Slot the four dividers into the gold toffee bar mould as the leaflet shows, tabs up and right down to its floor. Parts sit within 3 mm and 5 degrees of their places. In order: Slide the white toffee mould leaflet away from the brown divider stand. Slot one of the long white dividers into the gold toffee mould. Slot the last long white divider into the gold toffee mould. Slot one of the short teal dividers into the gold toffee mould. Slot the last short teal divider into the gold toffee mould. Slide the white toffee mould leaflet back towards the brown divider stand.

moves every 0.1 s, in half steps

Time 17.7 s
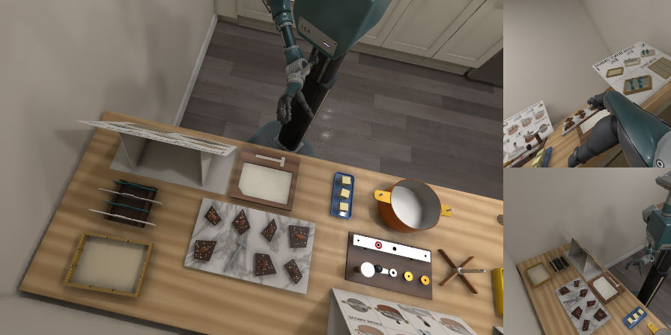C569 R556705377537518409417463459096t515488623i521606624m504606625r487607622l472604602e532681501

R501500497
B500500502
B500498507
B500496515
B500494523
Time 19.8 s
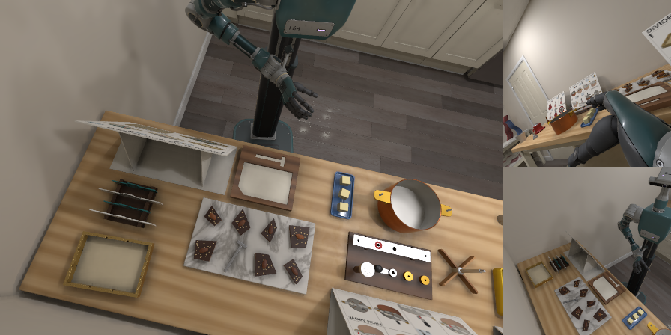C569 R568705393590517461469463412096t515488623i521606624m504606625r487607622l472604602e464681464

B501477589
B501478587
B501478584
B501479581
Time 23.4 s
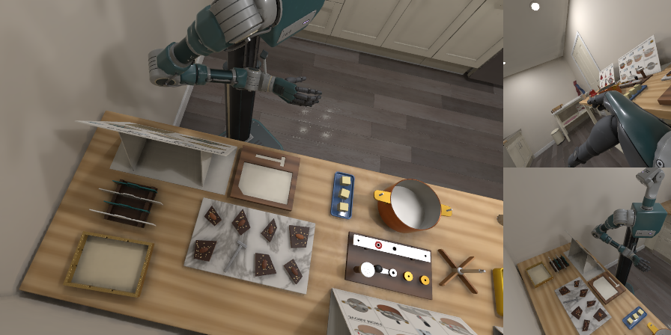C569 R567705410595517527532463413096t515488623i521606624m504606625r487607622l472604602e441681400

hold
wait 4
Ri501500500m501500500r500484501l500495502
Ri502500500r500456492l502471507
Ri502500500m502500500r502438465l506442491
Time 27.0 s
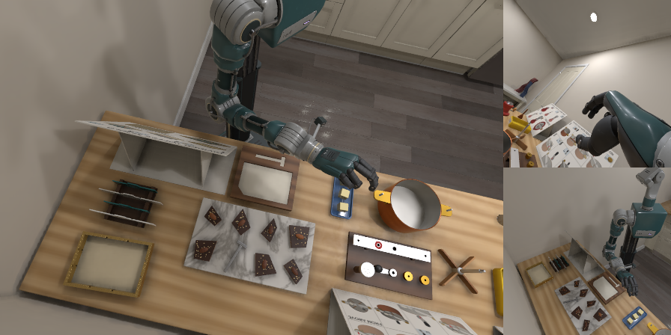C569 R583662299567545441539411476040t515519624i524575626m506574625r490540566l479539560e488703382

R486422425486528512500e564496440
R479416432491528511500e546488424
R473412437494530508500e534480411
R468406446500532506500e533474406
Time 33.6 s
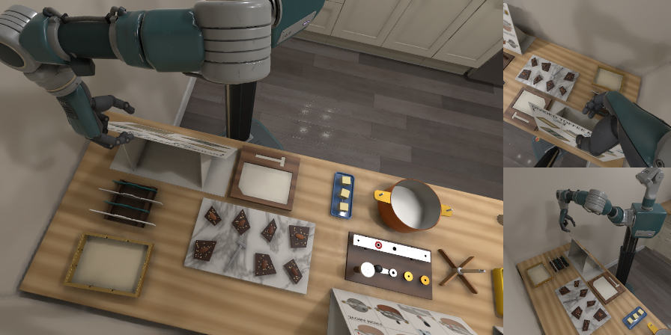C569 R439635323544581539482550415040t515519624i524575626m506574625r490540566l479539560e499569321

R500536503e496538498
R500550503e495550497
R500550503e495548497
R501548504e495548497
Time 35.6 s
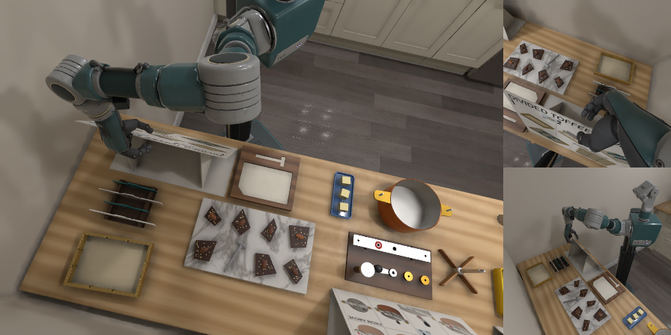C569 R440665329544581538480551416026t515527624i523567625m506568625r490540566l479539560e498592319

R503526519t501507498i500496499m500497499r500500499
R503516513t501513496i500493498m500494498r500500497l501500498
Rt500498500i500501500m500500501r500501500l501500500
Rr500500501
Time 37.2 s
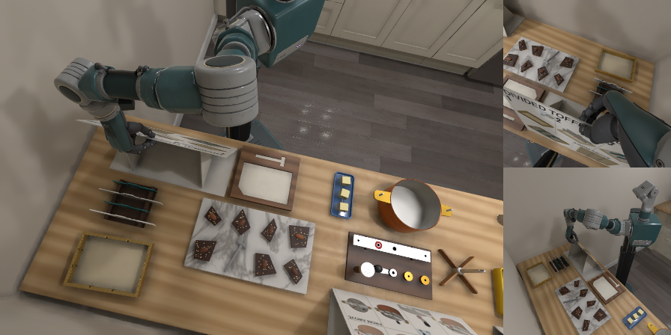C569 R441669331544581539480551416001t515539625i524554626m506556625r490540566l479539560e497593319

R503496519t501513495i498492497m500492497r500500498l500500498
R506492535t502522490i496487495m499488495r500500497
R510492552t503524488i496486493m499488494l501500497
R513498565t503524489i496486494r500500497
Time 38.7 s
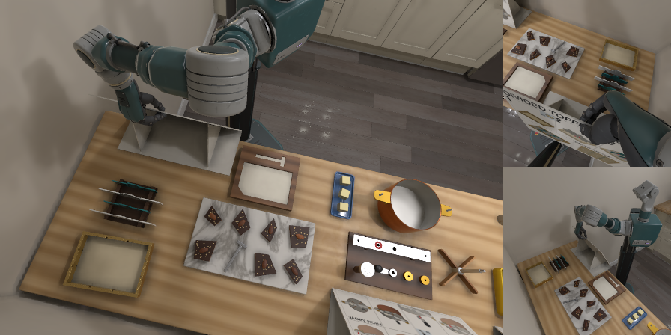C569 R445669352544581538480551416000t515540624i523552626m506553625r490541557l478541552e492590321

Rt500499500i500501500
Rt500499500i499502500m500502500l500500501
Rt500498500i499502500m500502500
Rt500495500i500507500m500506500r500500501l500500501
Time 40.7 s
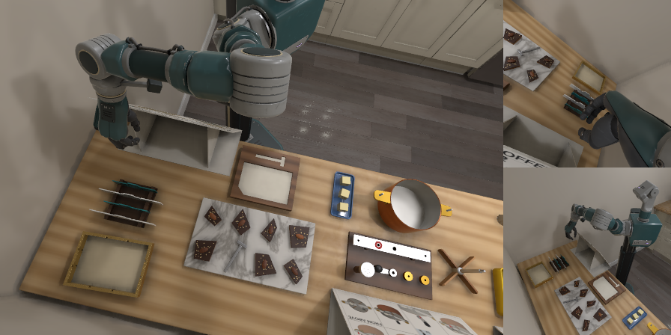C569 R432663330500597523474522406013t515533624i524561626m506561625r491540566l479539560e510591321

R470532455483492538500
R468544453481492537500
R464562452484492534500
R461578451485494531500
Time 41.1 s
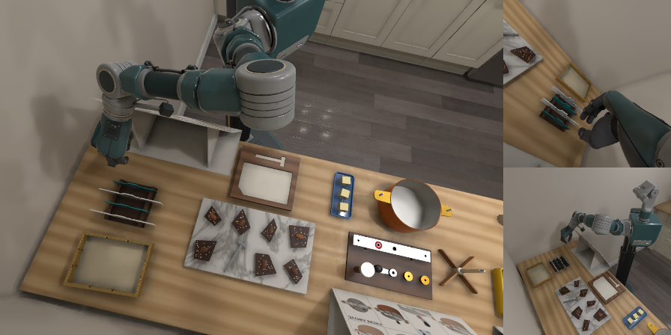C569 R424672320475596512476505403013t515533624i524561626m506561625r491540566l479539560e512596318

R461592451486494527500
R465600456488494523500e461570460
R470602462491496521500e463576463
R477598470493496516500e463580469
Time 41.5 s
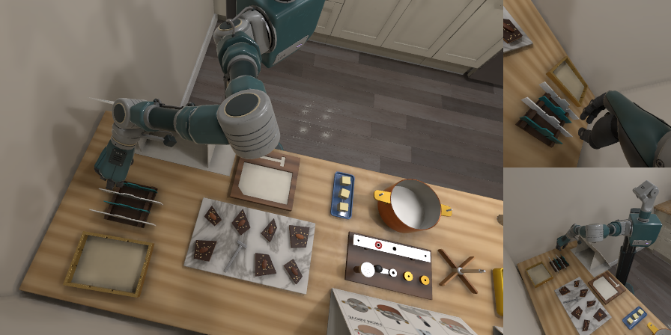C569 R416691309459591504480495402013t515533624i524561626m506561625r491540566l479539560e506609311

R483592480493498511500e467574473
R491586489495498507500e468564480
R497574497e473552486
R498558501e478540490
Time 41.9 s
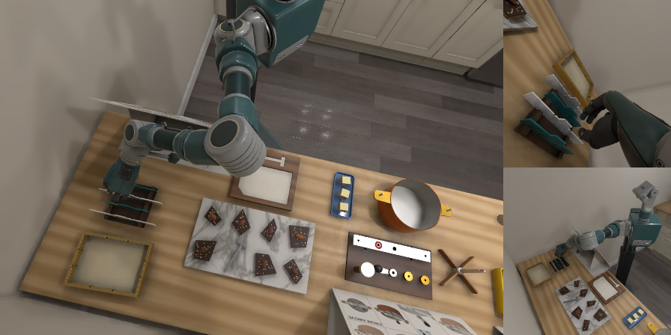C569 R413709306454589501482491402013t515533624i524561626m506561625r491540566l479539560e500622306

R500532503e485522495
hold
R503500503
hold
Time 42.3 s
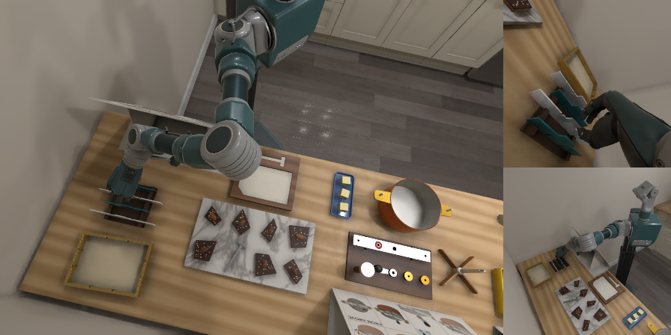C569 R413713306454589501482491402013t515533624i524561626m506561625r491540566l479539560e499625306

hold
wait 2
R498510501
R496520498
R496528498
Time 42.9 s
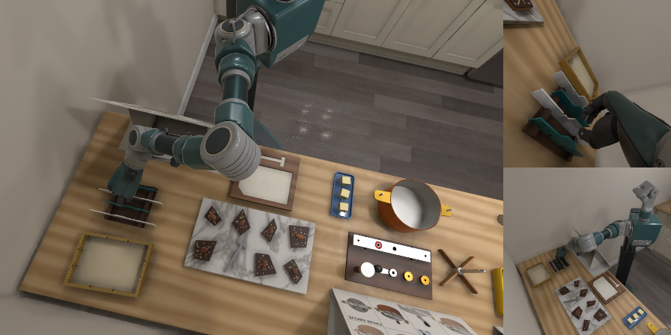C569 R413715306454589500482491402013t515533624i524561626m506561625r491540566l479539560e498627306

R497528500
R501528502
R503524503e486514499
R501514504
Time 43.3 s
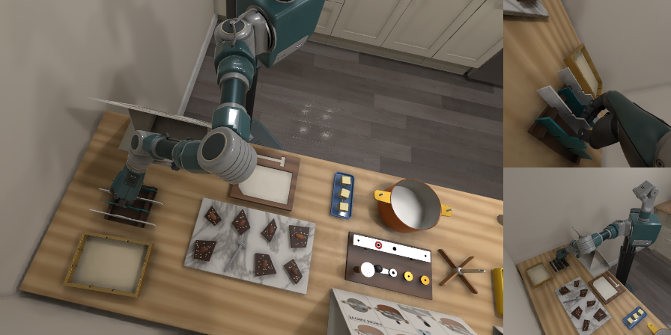C569 R413721305454589501482491402013t515533624i524561626m506561625r490540566l479539560e496630305

hold
R500500503
hold
Rt500503500i500496499m500498500
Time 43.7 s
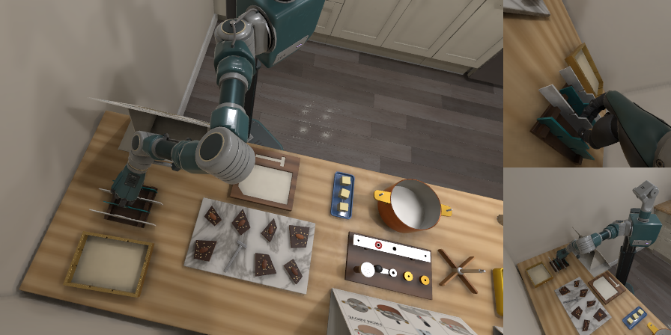C569 R413722305454589500482491402013t515533624i524561626m506561625r491540566l479539560e495631305

Rt500505500i500494499m500496500
Ri500494500
Rt500505500i500496500m500496500
Rt500504500i500495500m500496500
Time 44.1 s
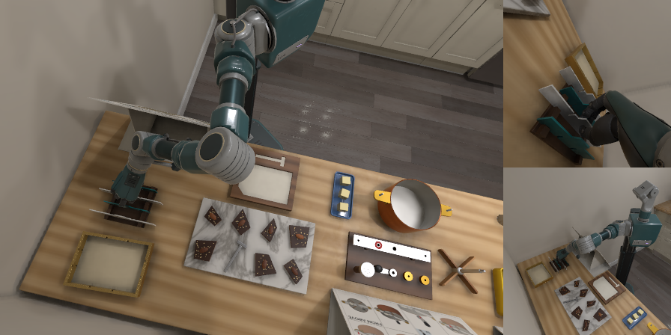C569 R413722305454589500482491402003t515538624i524555626m506557625r491540566l479539560e495631305

Rt500504500m500496500
R500494503t500499500i500499500m500496500
R500478503m500495500
R500458503t501509497i498495498m500498499l500500499
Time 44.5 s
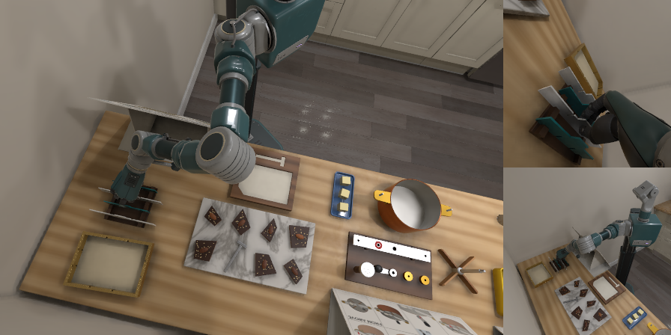C569 R413720305454589501482491402001t515537625i524553626m506553626r490540566l479539560e496630305

R501440502t501517494i498492497m500497497r500500497l500500497e515464505
R500432500t502522492i498490496m500496496e516456507
R497430484t502519493m500494496l501500497e521454509
R495434463m499492496r499500497l501501498e522458510
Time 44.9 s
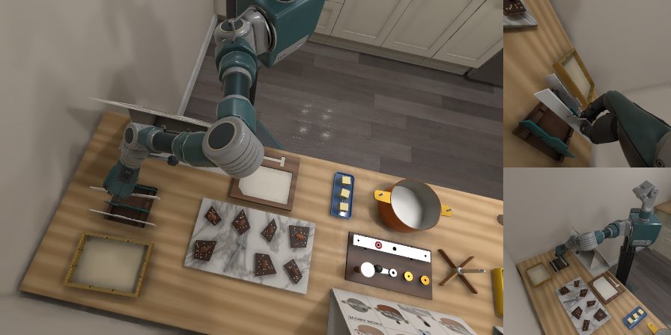C569 R413708304454589501482491402000t515541624i525552625m507555625r491540563l479540557e500621307

R492456428500498500500t502517494l501501498e515470508
R489480404r500500497l500500498e507484505
R488494390498496501500r500501497l500500498e491494502
R487496385
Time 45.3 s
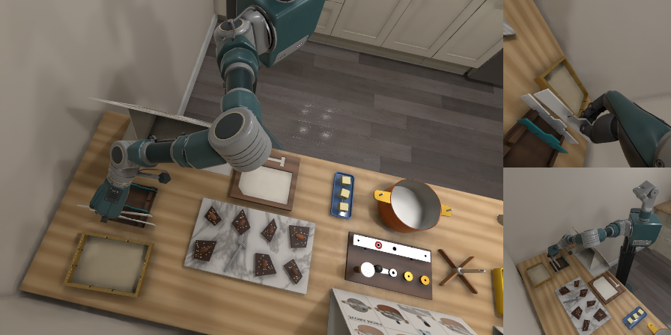C569 R410702286454589500483491402000t515540624i525552625m506555625r490540560l479540554e502617308

R486496388497496500500r500501497l500501498
R486498388
R488500390e456506498
R489502391500496500500t503517493r500501499l500501498e446508498
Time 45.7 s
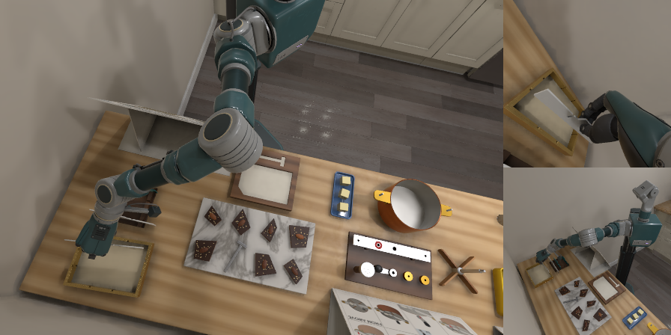C569 R407702262454589499485491402000t515540624i525552625m506555625r490541557l478541552e497617308

R489518410e445522497
R490538432498498501500e452542493
R496550464i496490496r499501499e467550492
R500548487e482550491
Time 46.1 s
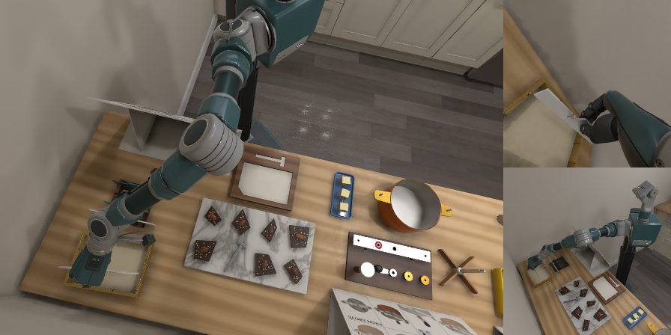C569 R405709247454589498486491401000t515540624i525552625m506555625r490542556l478542551e489622307

R501530502e489530496
Re487516498
hold
hold
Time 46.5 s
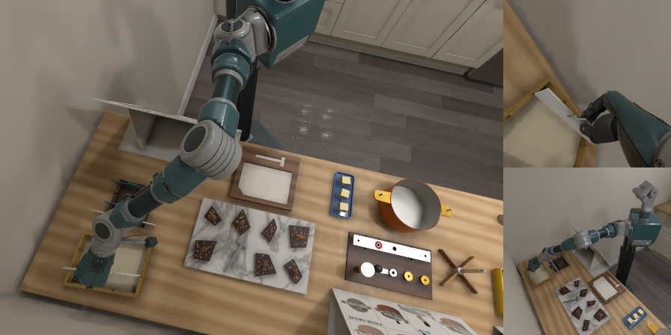C569 R405713246454589498487490401000t515540624i524552626m506554625r490543556l478542550e488626306

hold
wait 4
R502498506
hold
hold
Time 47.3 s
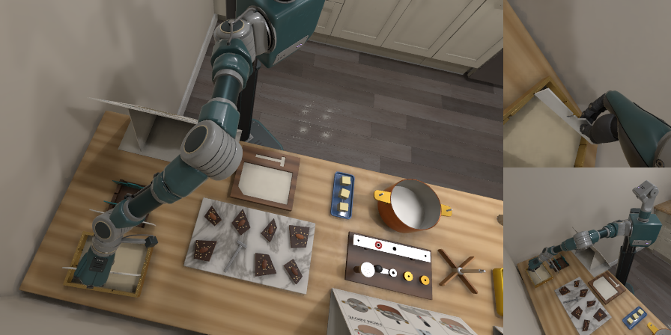C569 R405713246454589498487490401000t515540624i524552626m506554625r490543556l478542550e489626306

hold
R500500503498502501500
R500506503497508503500
R500508506497510503500
R501508504
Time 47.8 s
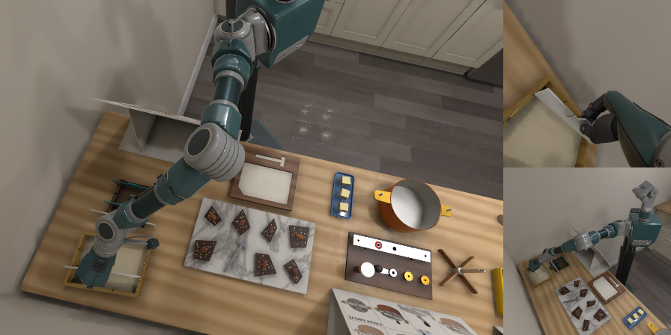C569 R405714246452588498483489402000t515540624i524552626m506554625r490543556l478542550e490628306

R500506506498504501500
R500508506
R501510504
R503510503
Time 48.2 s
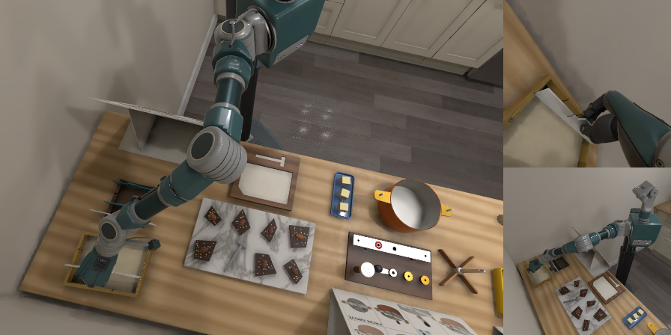C569 R405716247452588499481488403000t515540624i524552626m506554625r490543556l478542550e491631305

R503508503
R501506504500500497500
R501506504499500496500
R501506504498500494500
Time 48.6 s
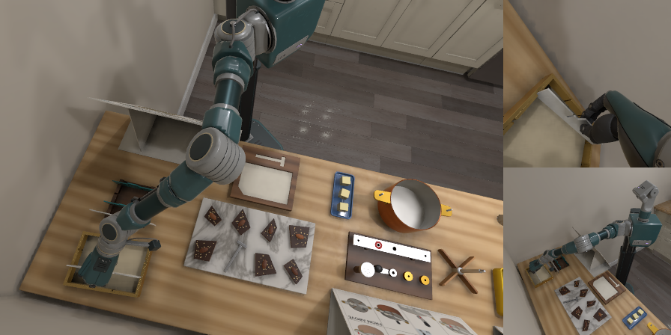C569 R405718247453588499481488403000t514540624i524552626m506554625r490543556l478542550e490631305

R501508504499498496500
R500510503
R501512504
R501510504
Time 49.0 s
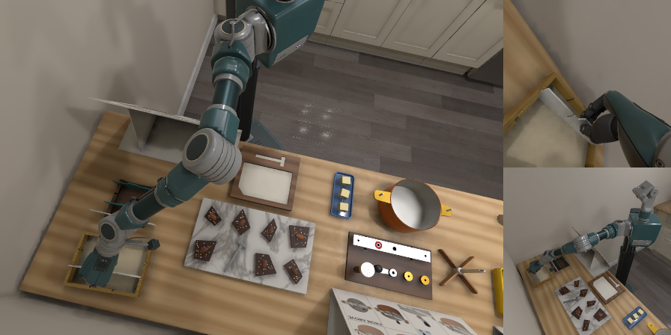C569 R405720247455589498481488402000t514540624i524552626m506554625r490543556l478542550e489633305

R501510504
R500510503500500497500
R500508503
hold
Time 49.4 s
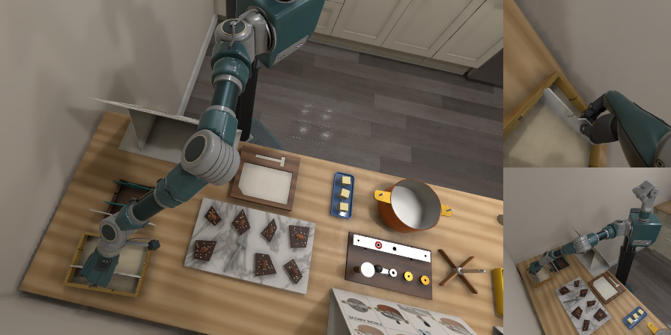C569 R404722246456590498481489402000t514540624i524552626m506554625r490543556l478542550e487634305

R501502504
Re483500501
hold
hold
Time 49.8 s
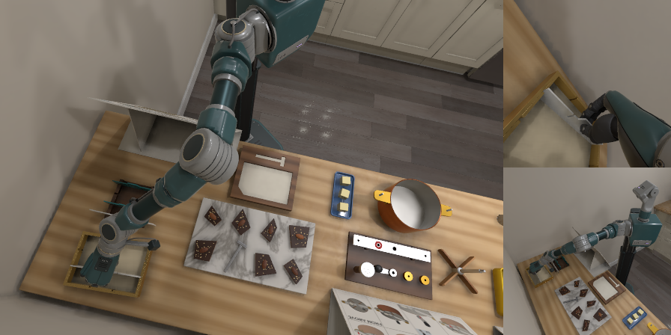C569 R404722247456590498481489402000t514541624i524552626m506554625r490543556l478542550e487633306

hold
R500498503
hold
hold
hold
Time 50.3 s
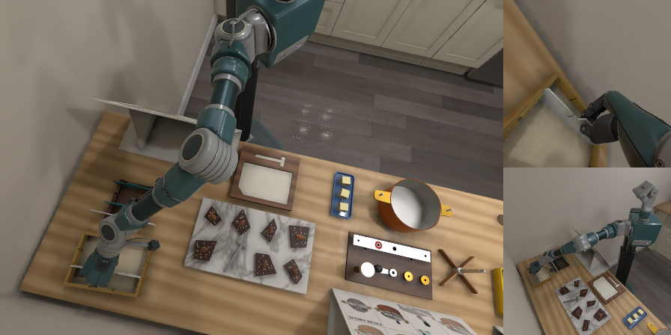C569 R404722246456590498481489402000t514540624i524552626m506554625r490543556l478542550e486633306

hold
R501498504
hold
hold
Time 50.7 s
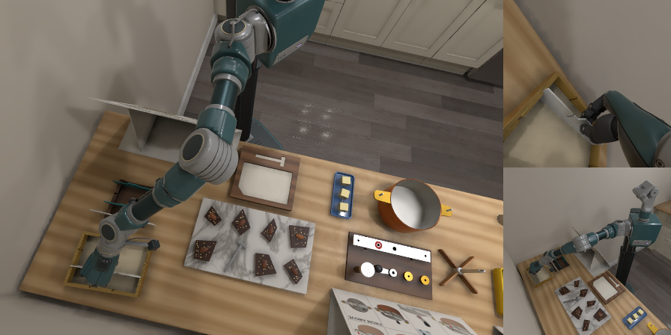C569 R404722246456590498481489402000t514540624i524552626m506554625r490543556l478542550e487633306

hold
Rt502510497i499494498m500495498
Rt500502500i500499500m500499500
Rt500499500i500501500m500501500
Rt500499500i499502500m500502500
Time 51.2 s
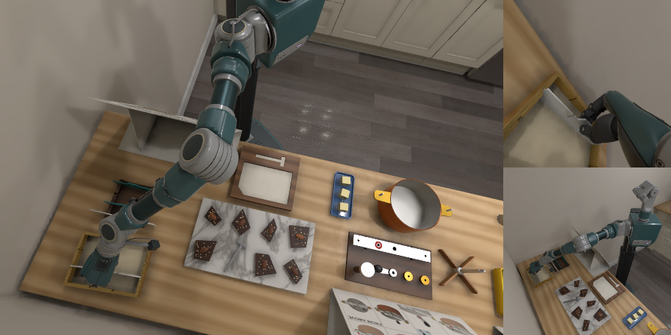C569 R404722246456590498481489402000t514539625i524553626m506555625r490543556l478542550e487633306

Rt500498499i499502499m500502499
Ri500503500m500503500
Rt500495500i500507500m500505500r500499502l500499502
Rt501495500r500499504l500499503
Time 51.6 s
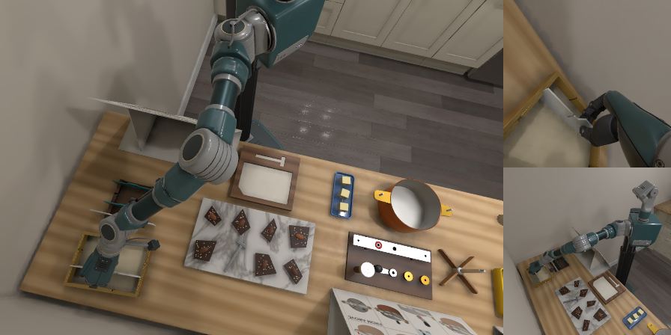C569 R404722246456590498481489402007t514536624i524557626m506559625r490542556l478542551e487633306

Ri500504500m500502500r501497505l501498506
Rr500499506l501499503
R501492504r500500504
R501474504m501500500r500500504l500500502
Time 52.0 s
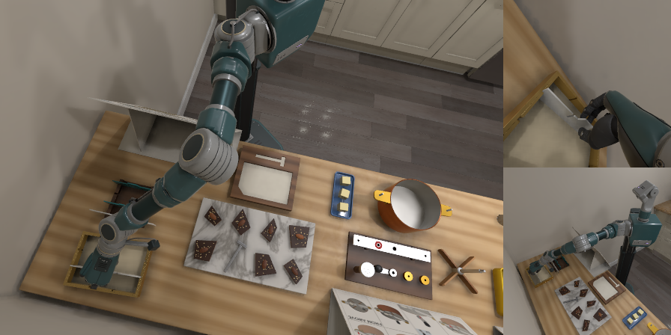C569 R404722247456590498481489402013t515533624i523561626m506561625r490540563l478540555e487633306

R503454510r500500502
R505438525r500500502
R507442549500502503500l500500502e521458503
R509464582r500500501
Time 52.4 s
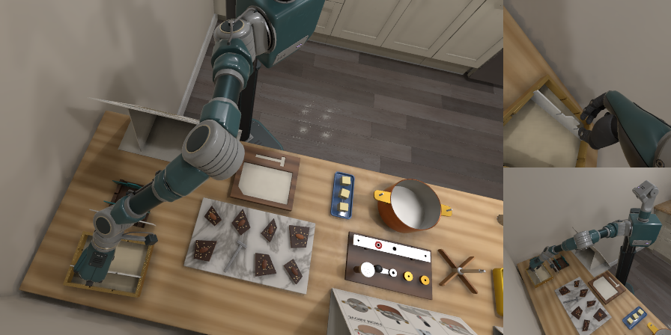C569 R405711251456590498481489402013t515533624i523561626m507561625r490541565l478540558e491624306

R511486606501504504500
R510498617502504506500
R510502617502504506500l501499501e538512499
R510502617503504503500e526512499
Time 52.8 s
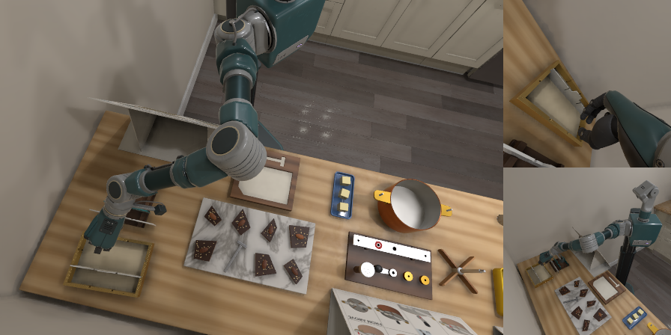C569 R408709272452588500479488403013t515533624i523561626m507561625r490540566l478540559e502625306

R509508603503504503500e514518498
R507524570
R504534536
R500522513
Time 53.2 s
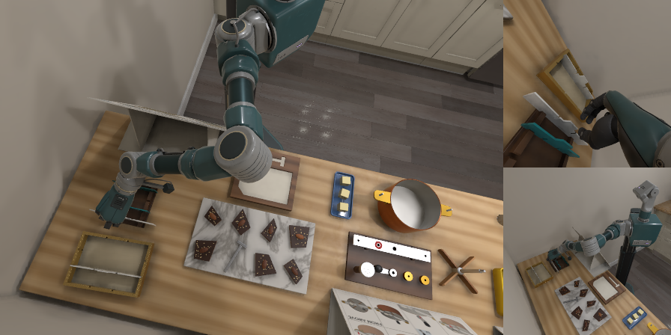C569 R409713287451587501478489403013t515533624i523561626m507561625r490540566l479539560e505630305

hold
R501498504
hold
hold
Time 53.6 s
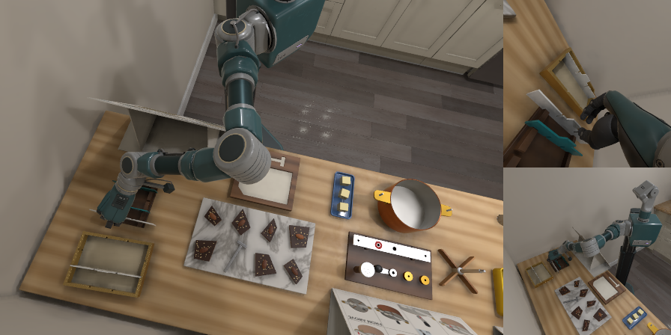C569 R409714288451587502478489403013t515533624i523561626m507561625r490540566l479539560e504631305

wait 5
R500500503
hold
hold
R500498503
hold
hold
R500510503
R498524501
R498534501500500503500
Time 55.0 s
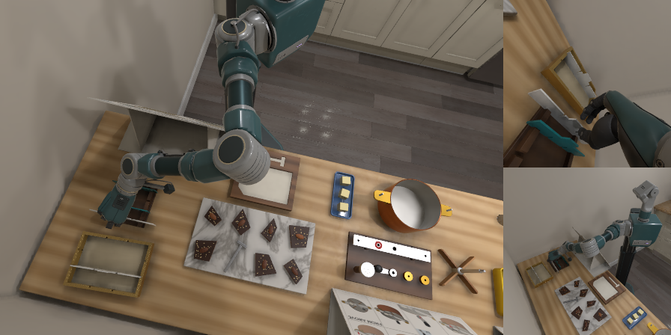C569 R409717287451587502478489403013t515533624i523561626m507561625r490540566l479539560e504633305

R498536501e490532498
R501524502
hold
R503498503500500500500
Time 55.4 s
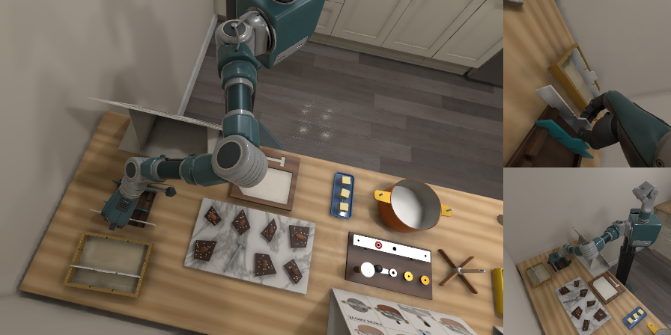C569 R409722287450587502478489403013t515533624i523561626m507561625r490540566l479539560e503637305

hold
R500500503
Rt500501500i500497499m500499500
Rt500504500i500494499m500496500
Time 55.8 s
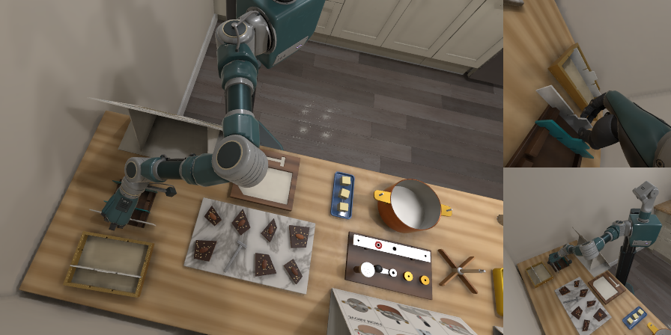C569 R409722287450587502478489403013t515533624i523561625m507561625r490540566l479539560e503637305

Ri500495500
Rt500504500i500496500m500496500
Rt500504500i500496500m500496500
Ri500495500m500496500
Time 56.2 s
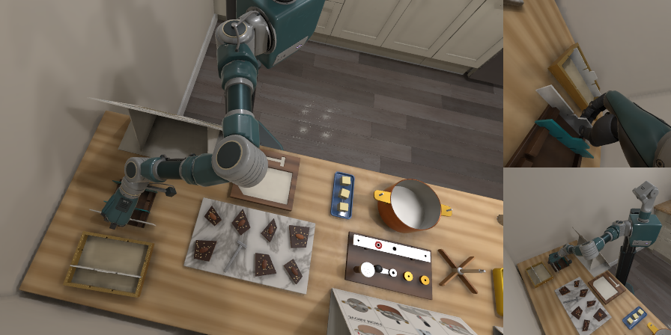C569 R409722287450587502478489403003t515537624i524554625m507556625r490540566l479539560e503637305

Rt500504500m500495500
Rt500502499i500499499m499499499
Rt501509497i499497498m499497498r500500498l500500498
Rt502515494i498495497m499495497r500500497
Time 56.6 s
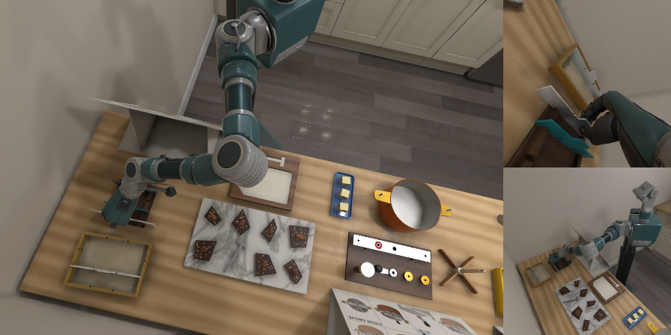C569 R409722287450587502478489403000t515538624i524553625m506554625r490540566l479539559e503637305

Rt502517493i498493497m500493496l501500497
R500482503t502516494r500500497l501501497
R500464503i498492497r500500497
R503446503m499493497r500500497l500500498
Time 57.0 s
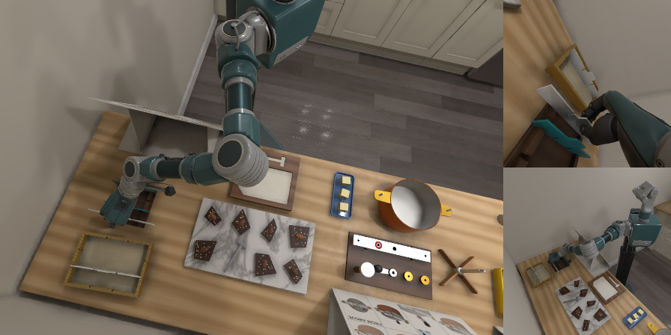C569 R408719287450587502478489403000t515540624i523553625m507554624r490540562l479540556e504635305

R501436502r500500497l500500498e504450505
R499430493e498442507
R498432479r500501497l500501498
R494450450500498500500
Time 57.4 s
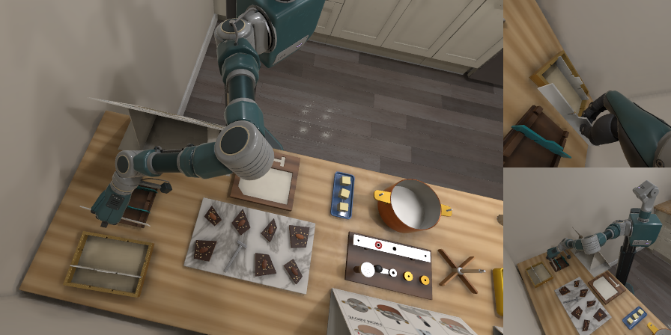C569 R408706285450587502478489403000t515540624i523553625m507554625r490540559l479540553e505624306

R492470420500496500500
R488490403500494500500t501515495r500501498l500501498e469488500
R490502401497494500500
R492520420497494500500
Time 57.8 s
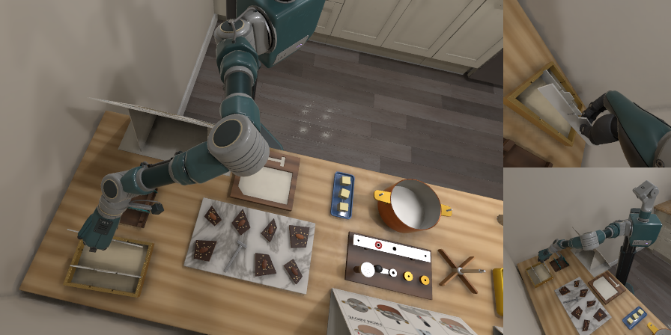C569 R406703266451587500481489402000t515540624i523553625m507554625r490542556l478541551e501621307

R496540443r499502499
R498550470
R501548489e484544493
R501532502
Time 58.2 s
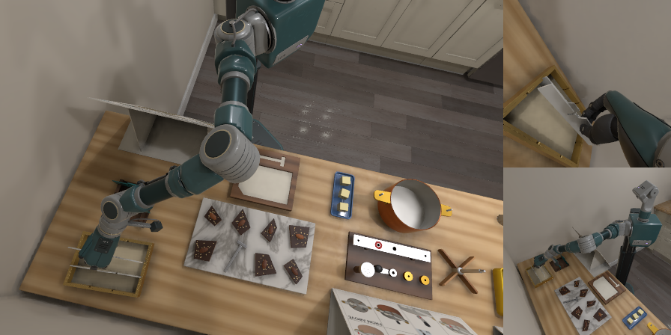C569 R405712258450587499482489402000t515540624i523553625m507554625r490543555l478541551e498629305

hold
hold
R501498504
hold
hold
